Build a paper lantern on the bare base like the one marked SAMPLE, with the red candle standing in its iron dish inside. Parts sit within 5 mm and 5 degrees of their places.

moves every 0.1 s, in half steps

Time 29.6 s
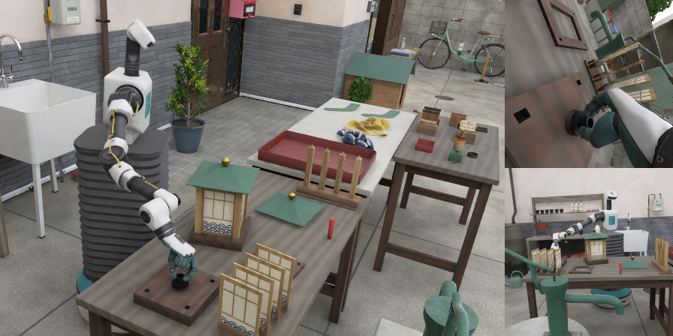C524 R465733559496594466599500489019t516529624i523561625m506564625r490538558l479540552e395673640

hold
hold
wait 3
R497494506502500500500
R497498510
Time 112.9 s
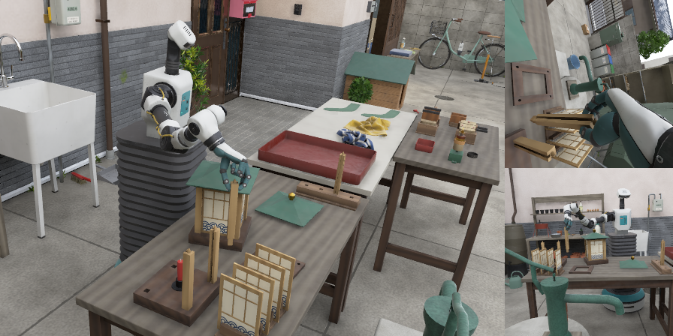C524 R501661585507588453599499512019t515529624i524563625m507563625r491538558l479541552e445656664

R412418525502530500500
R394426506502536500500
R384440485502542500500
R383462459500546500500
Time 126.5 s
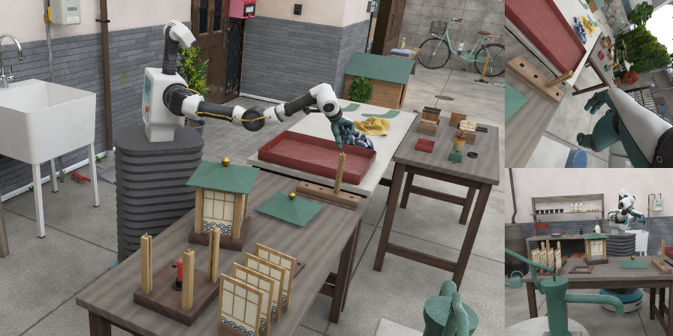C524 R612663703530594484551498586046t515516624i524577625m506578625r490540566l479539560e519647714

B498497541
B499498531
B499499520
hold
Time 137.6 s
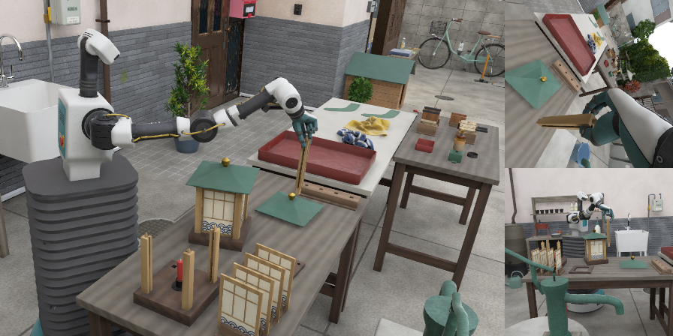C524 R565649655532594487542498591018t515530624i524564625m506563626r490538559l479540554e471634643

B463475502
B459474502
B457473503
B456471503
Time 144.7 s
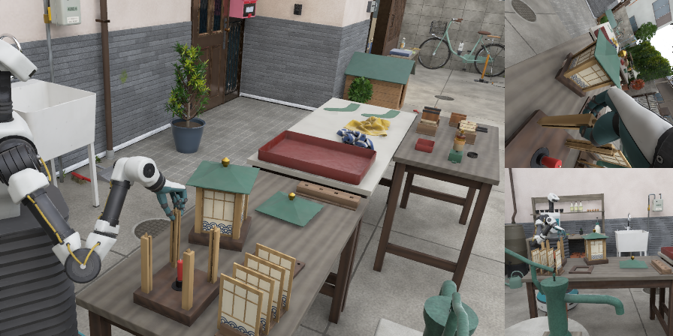C524 R456691583532594487541498591018t515530624i524564625m506563626r490538559l479540554e399705528

R495508509498500498500
R495508507
R494508505498500498500
R494508505498500498500
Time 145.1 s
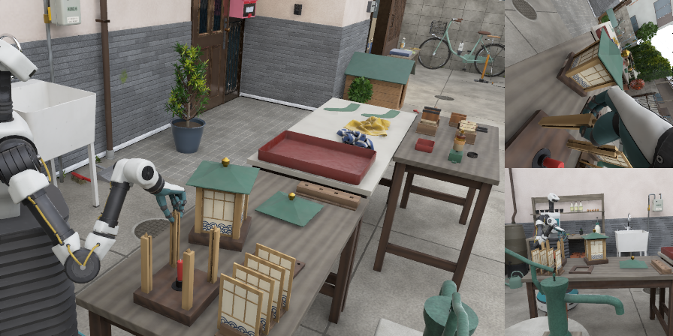C524 R456694584533593486541499591018t515530624i524564625m506563626r490538559l479540554e397708533

R496506504
R496506502
R498508502
R498506502
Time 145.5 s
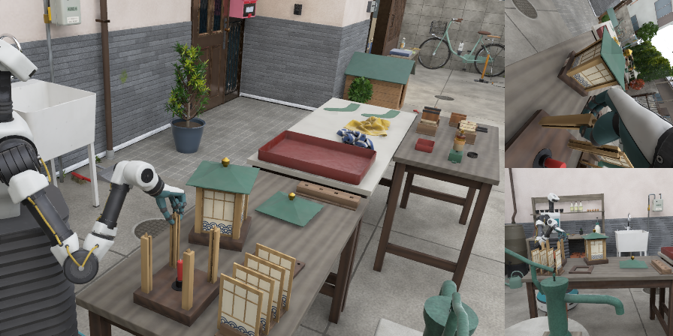C524 R456696584533593486541499591018t515530624i524564625m506563626r490538559l479540554e395710534

hold
hold
Rt501514496i499494498m500492497
Rt500505499i500498499m500497499
Rt500499500i500501500m500501500
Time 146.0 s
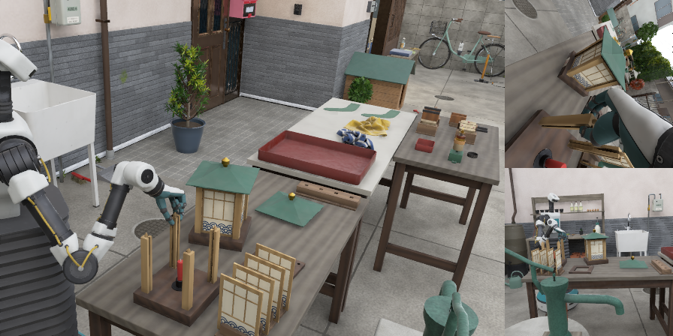C524 R456696584533593486541499591020t515529625i524564625m506564626r490538559l479540554e394710535

Rt500497500i500503500m500503500
Rt500496500i500505500m500505500
Rt500487499i500513500m500514499r500501503l500500502
Rt500489500i500509501m500511500r500500503l500499502
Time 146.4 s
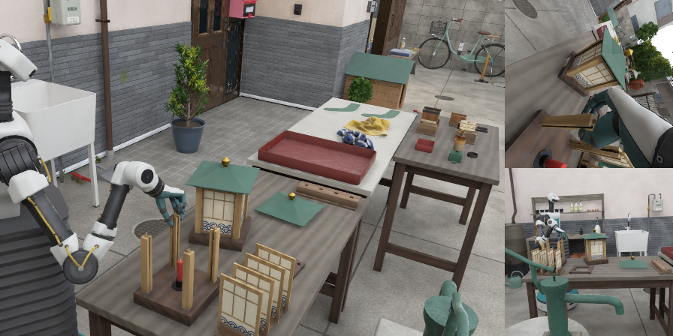C524 R456696584533593486541499591037t515521624i524573625m506573625r490538561l479540555e394710535

Rt500493500m500507500l501499503
Ri500501500m500501500r500501504l501499503
Rl500500502
Rl500500502
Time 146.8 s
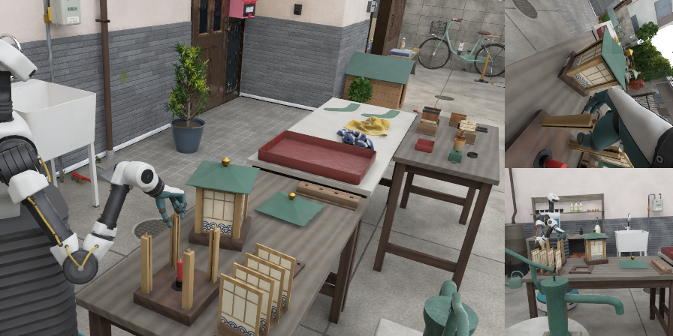C524 R456696584533593486541499591044t515517625i524576625m506577625r490539565l479539558e394710535

hold
Rr500501501
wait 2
R496482502t500506500i500495500m500495500
R496466502
R498450502i500495500m500495500
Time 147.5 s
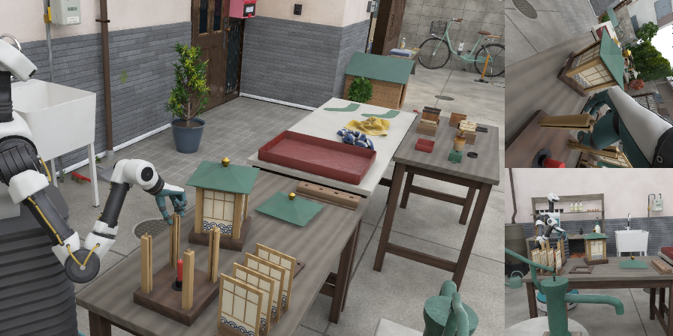C524 R456694584533593486541499591037t515521625i524573625m506573625r491540566l479539559e396709535

R502444500t500505500i500495500m500495500
R517442492500502500500t500503500i499499500m500498500
R538448480500504500500t500509498i499496499m500496499r499500498l500501499
R565458465500506500500t500503500i500499500m500498500r499500500l500501500
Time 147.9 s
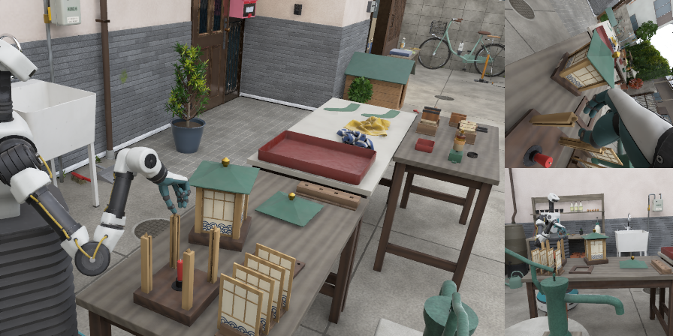C524 R460683583533593485542500591028t515526624i523569625m506569625r490540565l479539559e405701533

R584466452500508502500t500506499i500496500m500496499r500500499l500501499
R598470438t500499500i500501500m500499500r500500501l500500501
R602474432502504500500t500497500i500501500m500501500
R601482426504504498500
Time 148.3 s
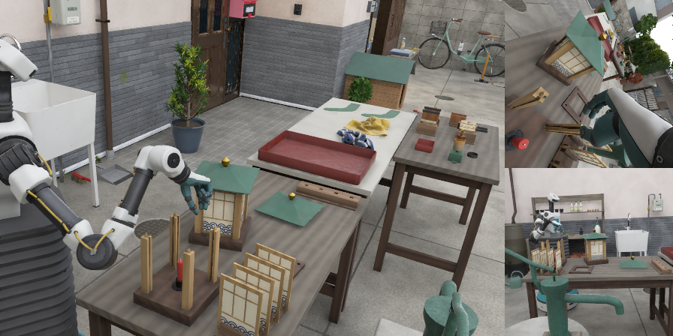C524 R479678571531594484546500589023t515529624i523568625m506566625r490540566l478539559e412688521

R597490424506504495500
R585502429
R572512437504502498500
R557518450
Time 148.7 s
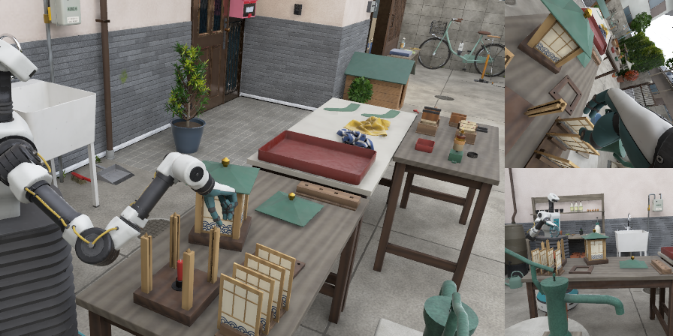C524 R498678556531594486548497588027t515526624i524568625m506568625r490540566l478539559e414680516

R542518460
R529514471
R518510480500502498500
R507502491
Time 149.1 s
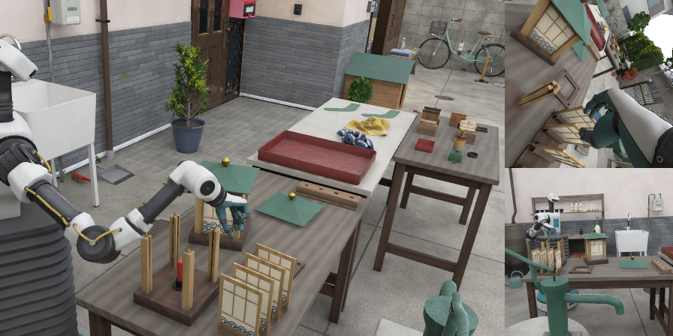C524 R505682549532594487548496587027t515526624i524568625m506568625r490540566l478539559e415678516

R500498498500500498500
hold
hold
B500500501
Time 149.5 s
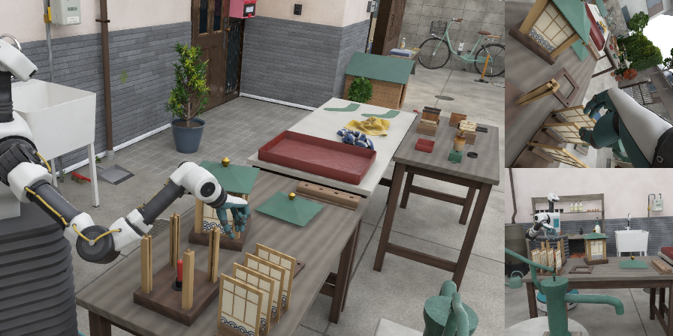C524 R506682549532594487548496587027t515526624i524568625m506568625r490540566l478539559e415678516

B499496508
B498491518
B497490521
B498495512
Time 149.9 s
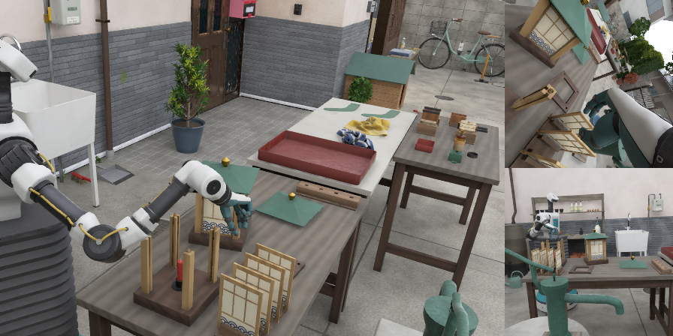C524 R508683554533594489544496590027t515526624i524568625m506568625r490540566l478539559e419678517

hold
hold
hold
hold
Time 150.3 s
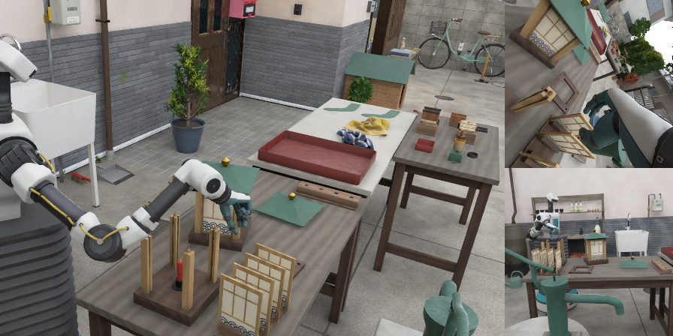C524 R508682555533594488544496590027t515526624i524568625m506568625r490540566l478539559e419679517

hold
hold
hold
hold
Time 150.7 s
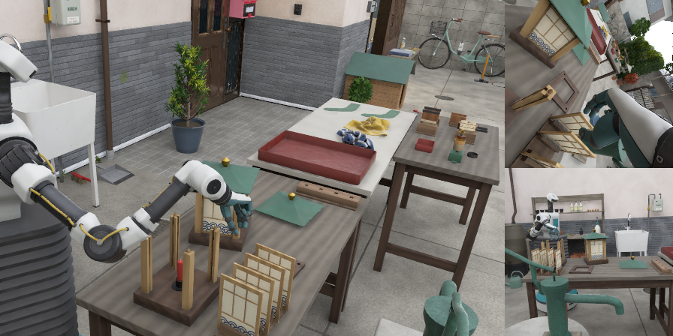C524 R508682554533594488544496590027t515526624i524568625m506568625r490540566l478539559e419678517

R510496497502500500500
R527496491
R547496485504502500500
R561496484506502501500
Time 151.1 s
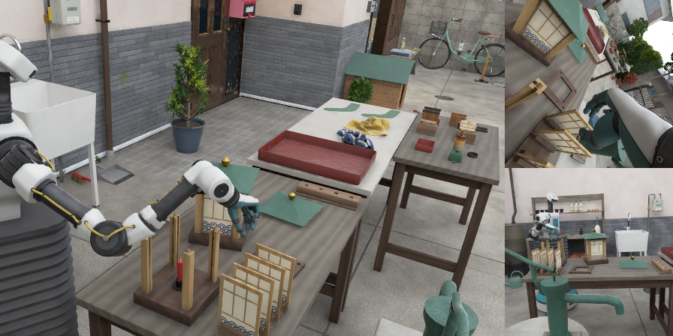C524 R515682552532594490545494589027t515526624i524568625m506568625r490540566l478539559e422677522

R567498483508502501500
R571500485508502499500
R568510497506506497500
R563522512500508498500
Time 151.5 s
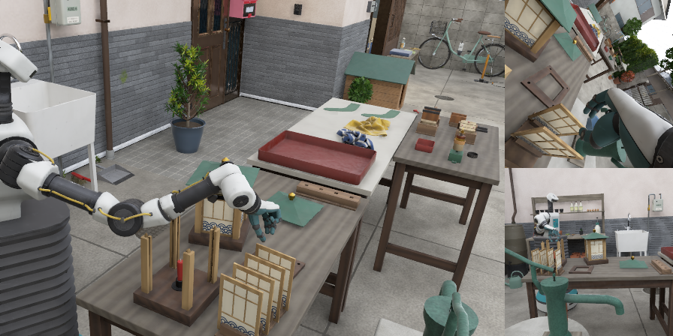C524 R530684550531595495547489587027t515526624i524568625m506568625r490540566l478539559e430667535

R550532521496510498500
R534534523494508497500
R517534514496506496500
R503528506
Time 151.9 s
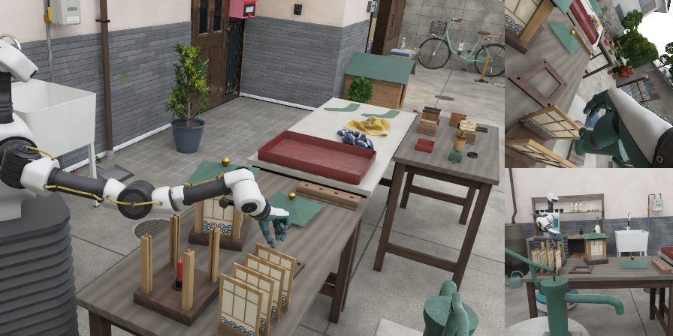C524 R537692554532594491551491585027t515526624i524568625m506568625r490540566l478539559e434659546

R496516498
hold
R494496501
hold
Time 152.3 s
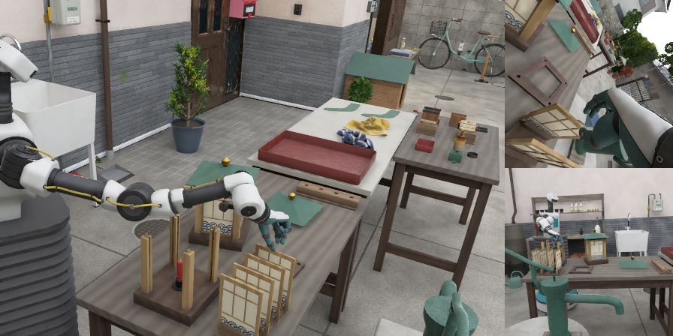C524 R537694554532594490551491585027t515526624i524568625m506568625r490540566l478539559e433660546

hold
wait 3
R492494499
hold
R492496499498500500500
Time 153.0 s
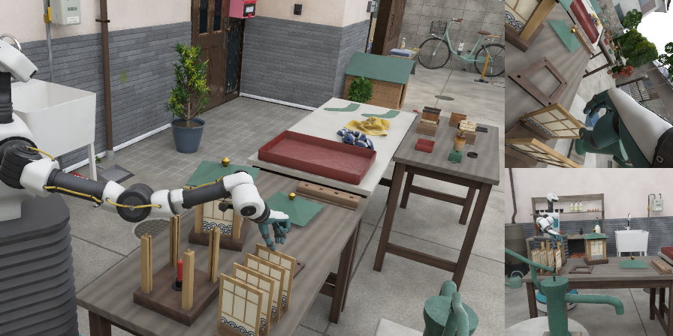C524 R537694554532594490551491585027t515526624i524568625m506568625r490540566l478539559e433661546

hold
hold
hold
R494506501t500504500i500496500m500496500
R494518501
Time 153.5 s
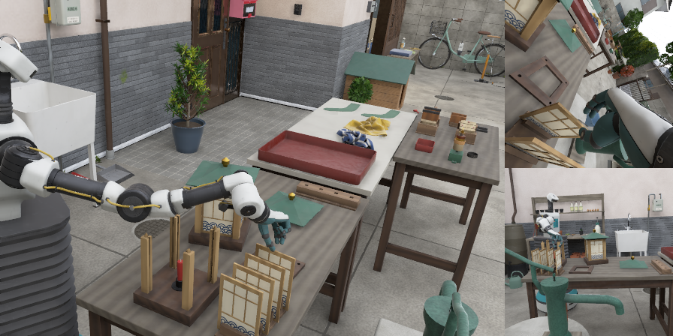C524 R537694554532594490551492585026t515527624i524568625m506567625r490540566l478539559e433661546

R492526501i500496500m500496500
R494522503t500503500i500496500m500496500
R494516501t500503500i500496500m500496500
R494510501502500500500i500496500m500496500
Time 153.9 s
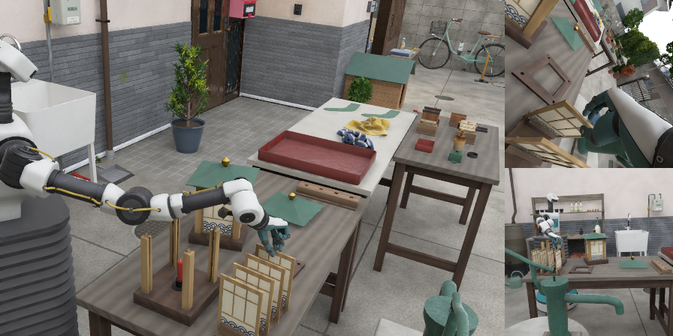C524 R537700554532594490551492585015t515531624i524562625m506562625r490540566l478539559e432664545

R494502501t500503500i500496500m500496500
Rt499503500i500496500m500496500
Rt499503500i500496500m500496500
Rt500503500i500496500m500495500
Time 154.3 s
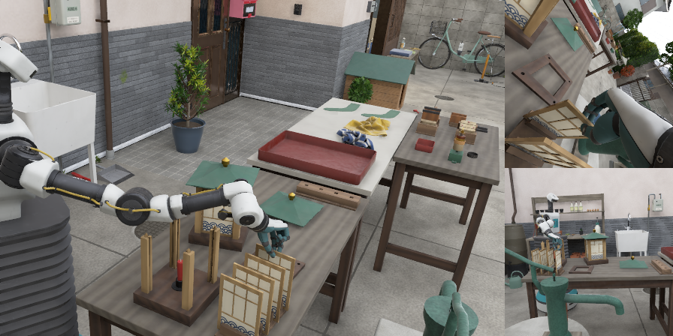C524 R537701554532594490551491585007t515535624i524557625m506557625r490540566l478539559e432664545

Rt500503500i500495500m500495500
Rt500504500i500495500m500495500
Rt501500500i500498500m500499500
Rt501510496i499497498m500496497r500500499l501500499
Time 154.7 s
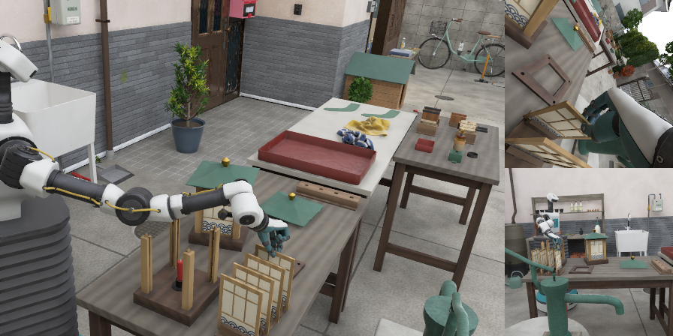C524 R537701554532594490551491585003t515535625i524553626m506553626r490540566l478539559e432664545

Rt502519492i498493496m499492495r500500497l501500497
Rt503525489i497490495m499489493
Rt503523490r500500497
Ri498489496r500500497l501500498
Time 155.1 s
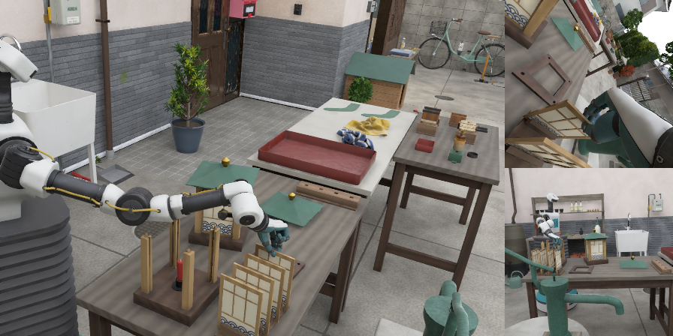C524 R537701554532594490551491585000t515538623i523553625m507553625r490540563l479539556e432664545

Rl501500498
Rr500498497
R494496501t502522491m498489494
hold
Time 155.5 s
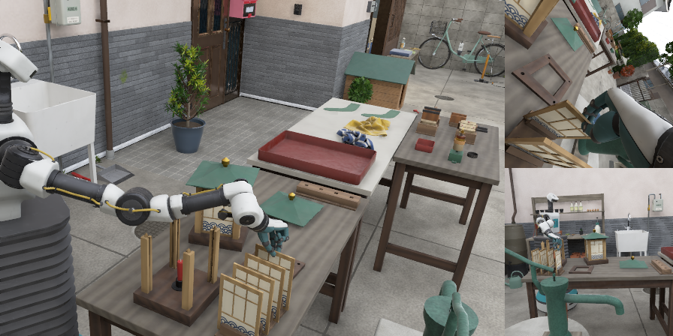C524 R537701554532594490551491585000t515538623i524553625m507553625r490538560l479539554e432664545

hold
hold
Ri497489495
hold
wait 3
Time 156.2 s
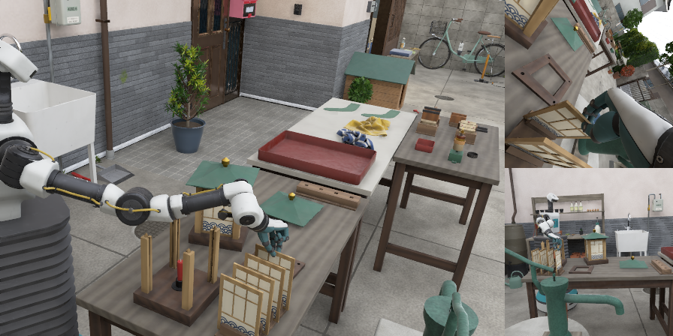C524 R537701554532594490551491585000t515538624i525552625m507553625r490538560l479539554e432664545

R494480501
R494464501
R494446501
R490438505
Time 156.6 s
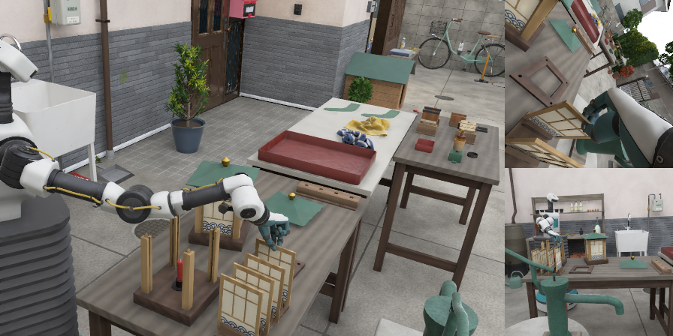C524 R537694554532594490551491585000t515538624i525552625m507553625r490538560l479539554e433662545

R486428519
R477426536498500500500
R471426553498498500500
R468430559
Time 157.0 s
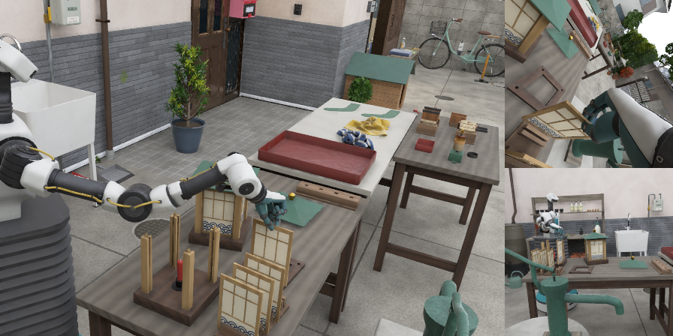C524 R533680562532594490551492586000t515538624i525552625m507553625r490538560l479539554e433662548

R465438554
R462452542
R467468529502502500500
R474480519
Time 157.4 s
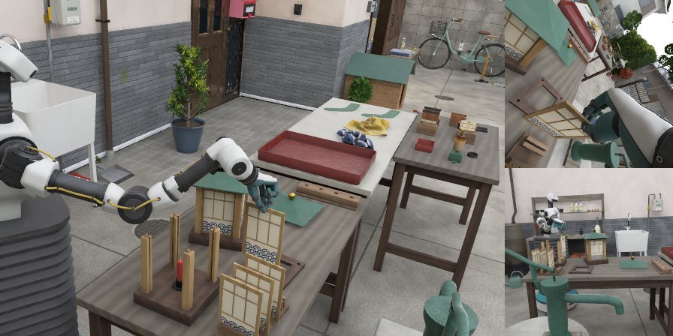C524 R527671570532594490551491585000t515538624i525552625m507553625r490538560l479539554e432666550

R485488510
hold
R496496502
hold
hold
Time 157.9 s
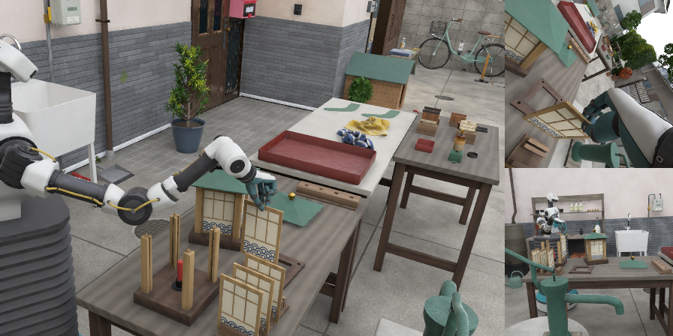C524 R526671570532594490551491585000t515538624i525552625m507553625r490538560l479539554e432667551

hold
hold
R498496500
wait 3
R496490500
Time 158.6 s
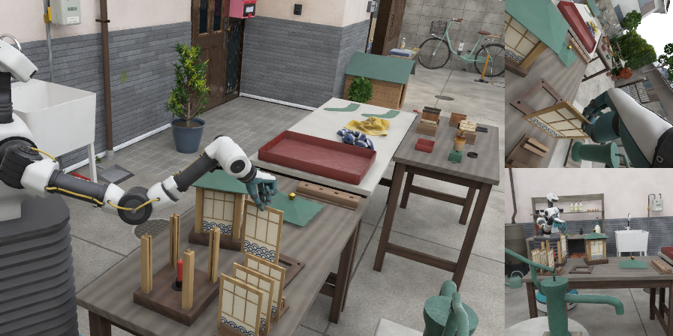C524 R526671570532594490551491585000t515538624i525552625m507553625r490538560l479539554e432666551

R496476500e500478500
R494460501e496458500
R494444501e494440503
R494438501e496434504
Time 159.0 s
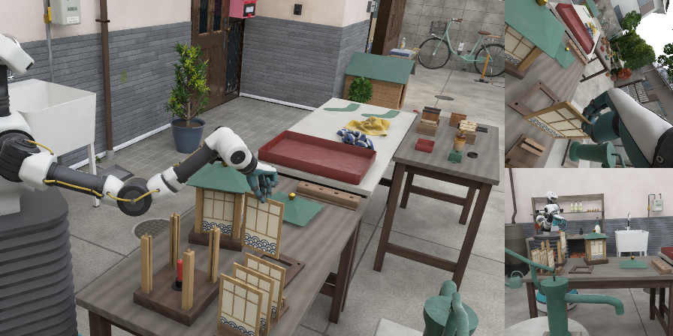C524 R526662570532594490551491585000t515538624i525552625m507553625r490538560l479539554e432659551

R496446500e496440504
R498456500e496446502
R498460500e496452500
R498460500e496454500
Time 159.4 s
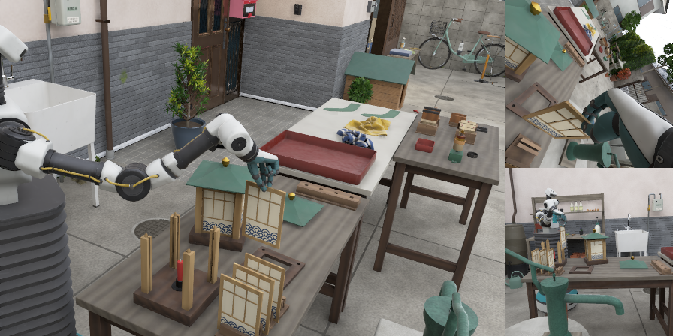C524 R526653570532594490551491585000t515538624i525552625m507553625r490538560l479539554e431648552

R496462502e496456500
R496462502e496454500
R496462502e496454498
R496472500e496460496
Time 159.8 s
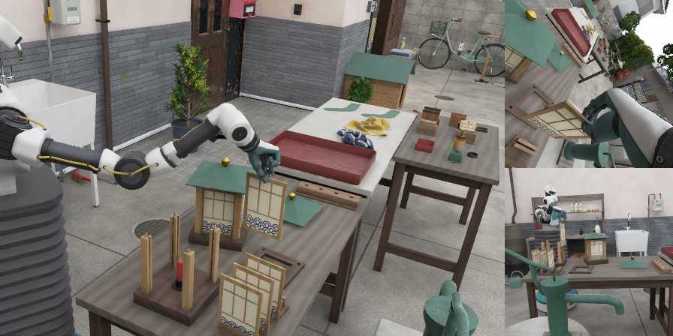C524 R526646570532594490551491585000t515538624i525552625m507553625r490538560l479539554e430639552

hold
hold
R496502502
hold
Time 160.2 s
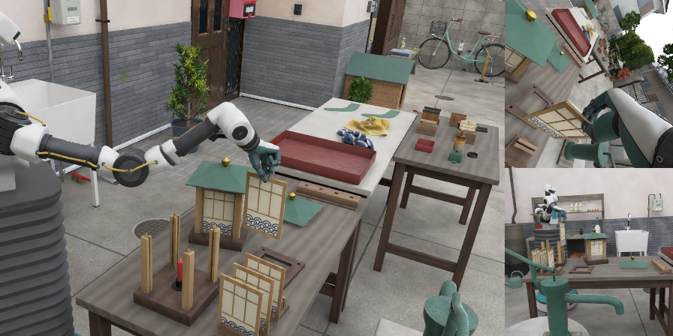C524 R526646570532594490551491585000t515538624i525552625m507553625r490538560l479539554e429637552

hold
R492490501
R484486504
R472480505500498500500
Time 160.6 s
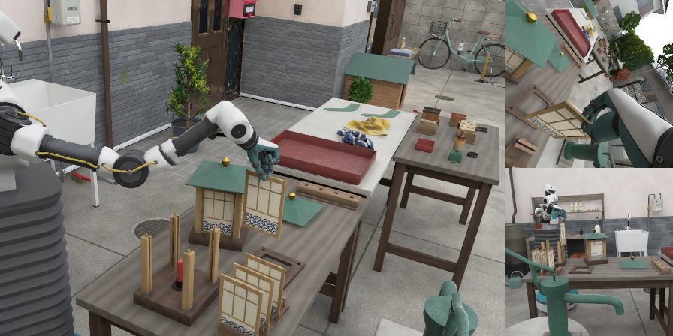C524 R525645571532594490551491585000t515538624i525552625m507553625r490538560l479539554e429638552

R459470510500496500500
R445462511500496500500
R429456515500496500500
R413450515500494500500
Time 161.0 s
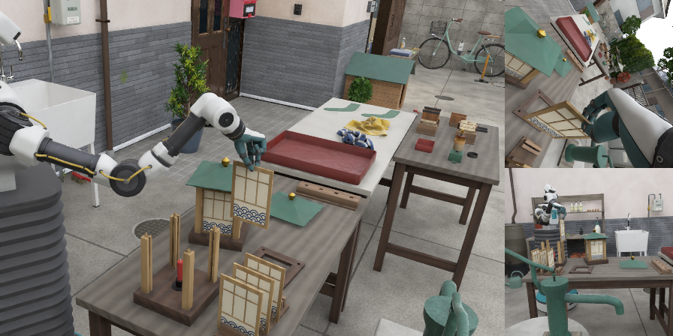C524 R513638573533594491549491587000t515538624i525552625m507553625r490538560l479539554e428643549

R397448514
R385450513500496502500
R378456510500494502500
R378466506500494502500
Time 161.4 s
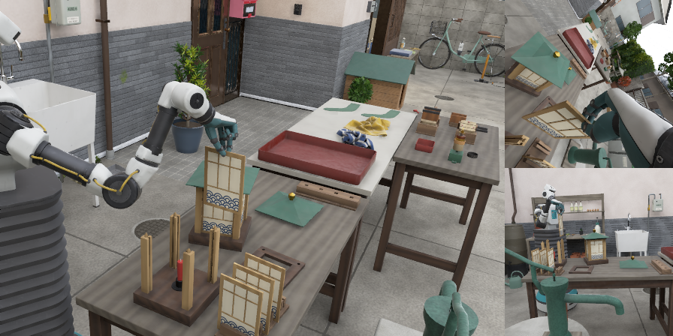C524 R490629576534594492545491589000t515538624i525552625m507553625r490538560l479539554e425650542

R390486501500496502500
R405508499
R434530501500498502500
R460542502
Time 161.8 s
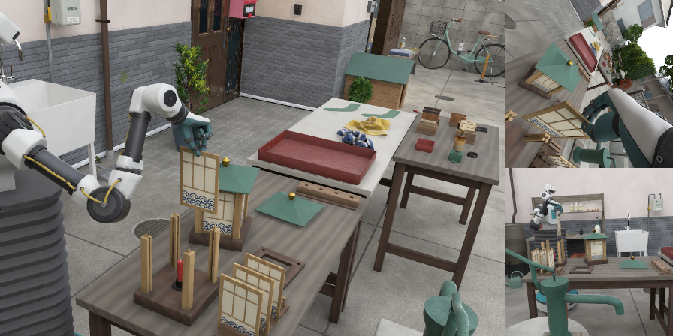C524 R474633575534594493544491589000t515538624i525552625m507553625r490538560l479539554e420654527

R480540504500498502500
R492528503
R498512502
hold
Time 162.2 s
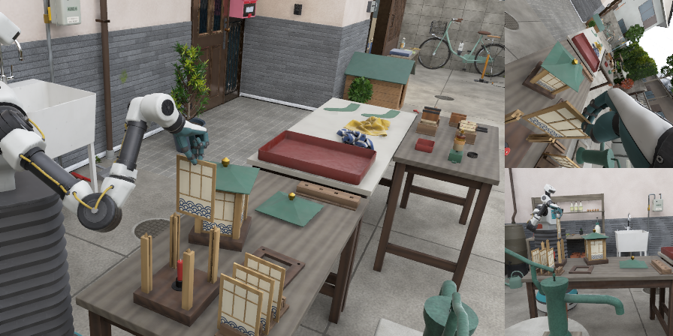C524 R472638575533594493543492590000t515538624i525552625m507553625r490538560l479539554e416656519

hold
hold
hold
hold
R498496504
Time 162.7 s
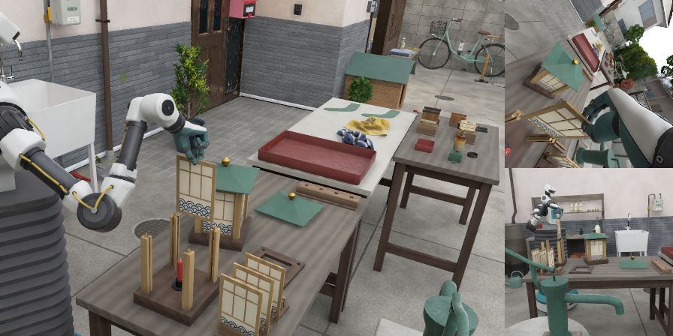C524 R472638575533594493543491590000t515538624i525552625m507553625r490538560l479539554e416656519

hold
R498496504
hold
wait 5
R498498502
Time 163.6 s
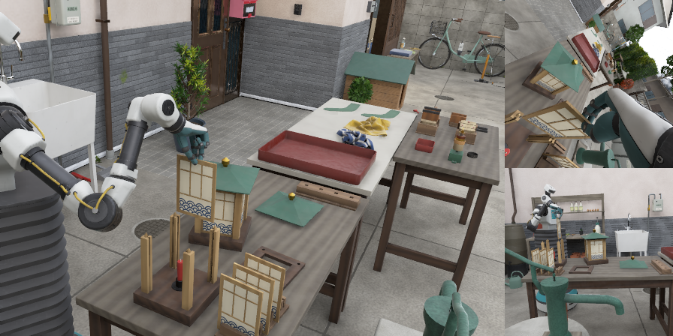C524 R472638576533594493543491590000t515538624i525552625m507553625r490538560l479539554e416656520

R498502502
R496508504500502500500
R496508504
R496508504500502500500
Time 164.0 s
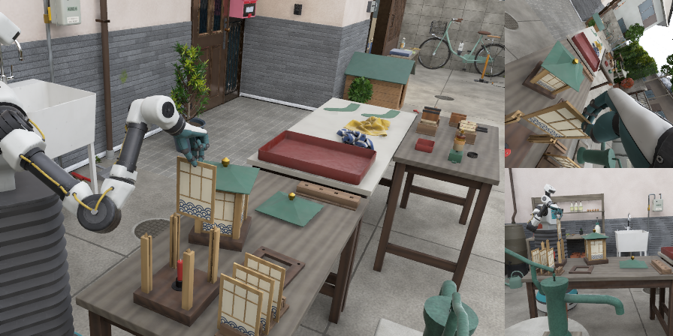C524 R472640576533594493544492589000t515538624i525552625m507553625r490538560l479539554e415657520

R496508504
R496508504
R498508504
R498506502
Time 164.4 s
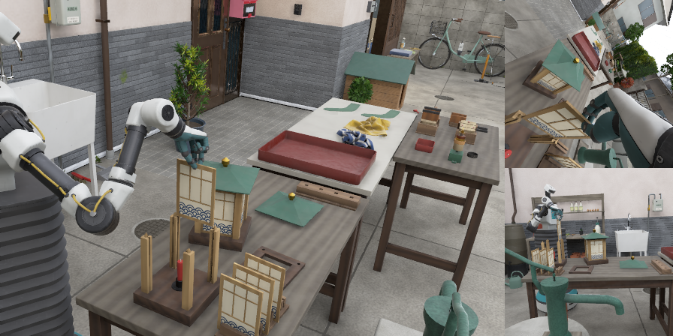C524 R472643576533594493544492589000t515538624i525552625m507553625r490538560l479539554e414659519

R498506502
R496506502
R496506502
R498506500
